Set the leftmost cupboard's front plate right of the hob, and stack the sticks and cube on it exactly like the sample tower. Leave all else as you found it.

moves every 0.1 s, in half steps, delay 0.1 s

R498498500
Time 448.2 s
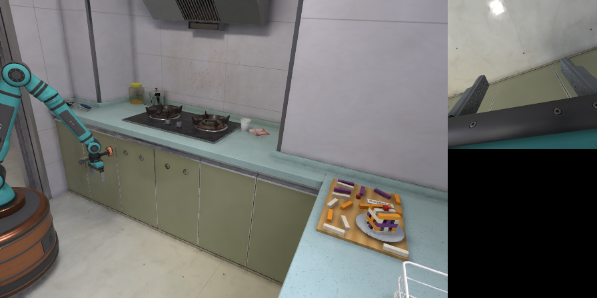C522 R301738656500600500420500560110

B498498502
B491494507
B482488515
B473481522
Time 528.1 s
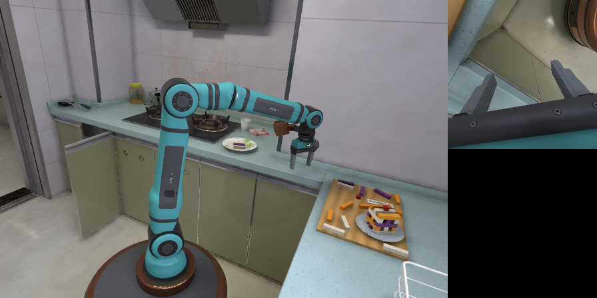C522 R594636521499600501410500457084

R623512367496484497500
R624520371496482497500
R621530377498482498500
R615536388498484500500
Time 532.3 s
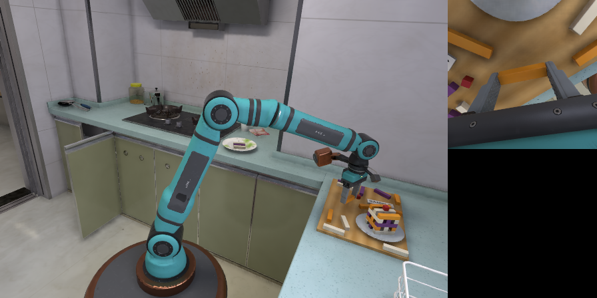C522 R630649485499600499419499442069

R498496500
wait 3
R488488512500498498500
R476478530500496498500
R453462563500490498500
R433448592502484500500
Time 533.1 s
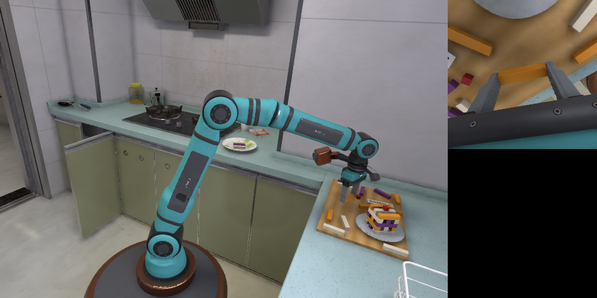C522 R628648487500600499419500441069

R415442615502480500500
R406442630502476500500
R401452637500476500500
R396464640500474500500
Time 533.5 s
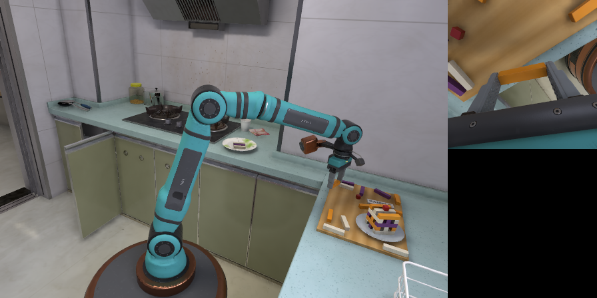C522 R616639505500600500426500433069

R396476642502474502500
R394486644502474502500
R396492644502474502500
R395496646502474500500
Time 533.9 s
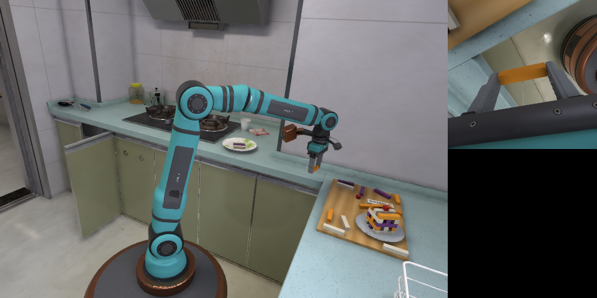C522 R600636528500600499436499423069

R395496646502474500500
R393498646502474500500
R396498644502476500500
R396498644502474500500
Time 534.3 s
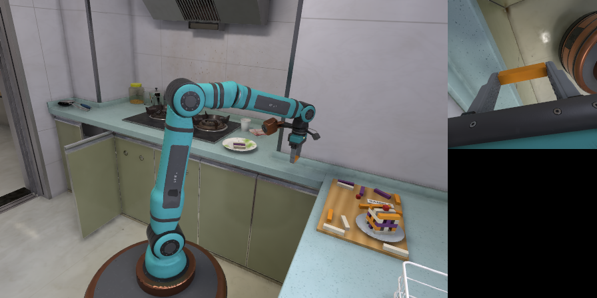C522 R584636551500600499448499415069

R395498646502474500500
R395498646502474502500
R393498646502474502500
R395498646502474502500
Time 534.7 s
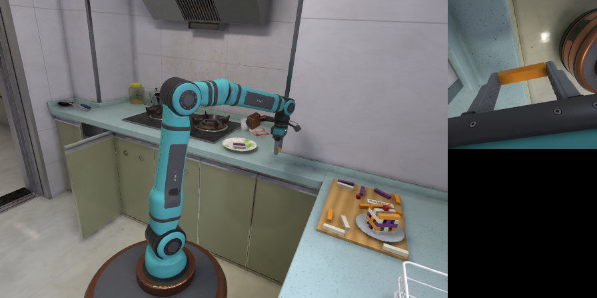C522 R570636571501600499459500409069

R395500646502474500500
R395500646502474500500
R395502646502474500500
R395504646502476500500
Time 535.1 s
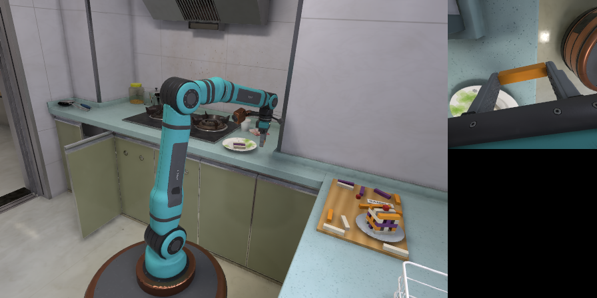C522 R552636597500600499473499404069

R395512646502476500500
R398520645502476500500
R404526633502476502500
R412528621502478502500
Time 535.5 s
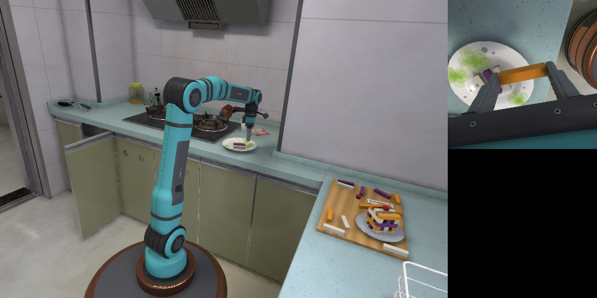C522 R536638620501600500486500401069

R428526599502482502500
R444522578500486500500
R462516552500490500500
R476510532
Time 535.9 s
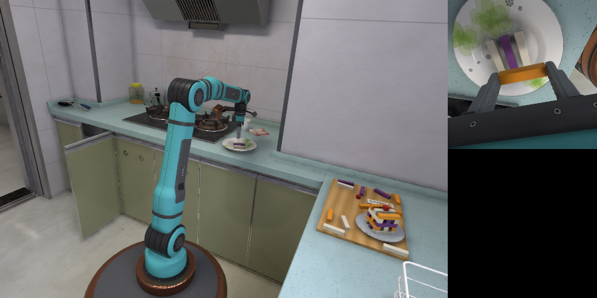C522 R525642635500600499496499400069

hold
hold
hold
hold
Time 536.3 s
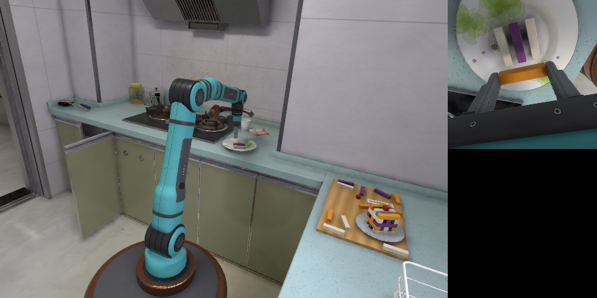C522 R523643639500600500498500400069

hold
hold
R500498498
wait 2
R500508498
R500520500
R500538500
R500550500
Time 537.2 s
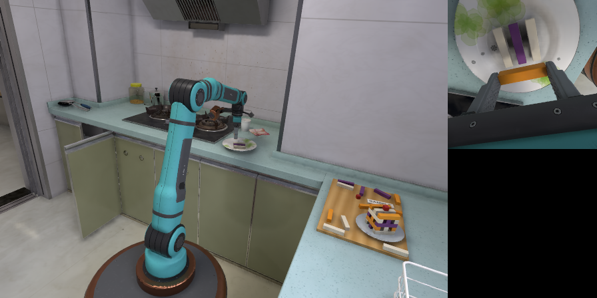C522 R523646639500600500498500400069

R500552498
R500546498
R500532498
R500518498
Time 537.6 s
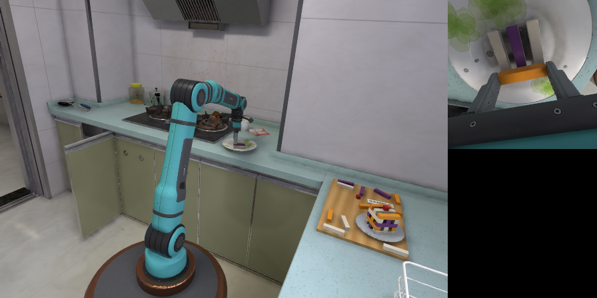C522 R523654639500600499498499400069

R498508498
R498502498
hold
hold
R500498500500500500514
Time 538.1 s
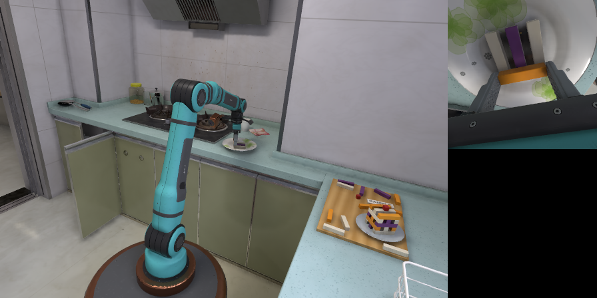C522 R523655639500600500498500400069

hold
hold
hold
R498490498
R498480498
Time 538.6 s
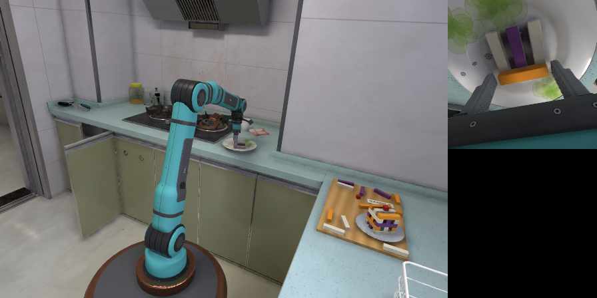C522 R523655639500600500498500400083

R501462492
R507442483
R520428457500502500500
R536426423500506500500
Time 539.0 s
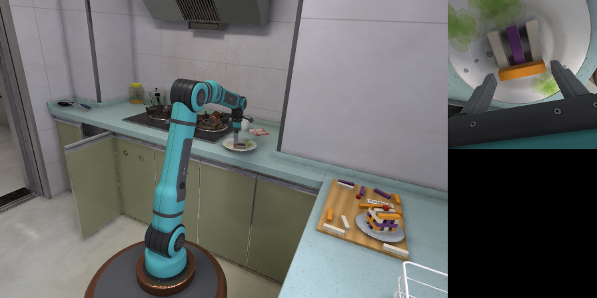C522 R524650638500600500498500400083

R552432389500508500500
R565442361500510500500
R573454348500510500500
R577466339500512500500
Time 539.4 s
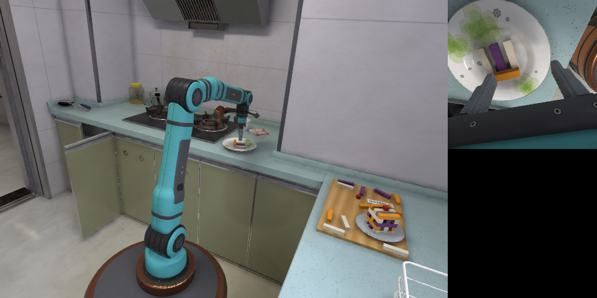C522 R532639621500600500494500400083

R579476337500512500500
R580486333498512498500
R580492333498512498500
R580496333498512498500
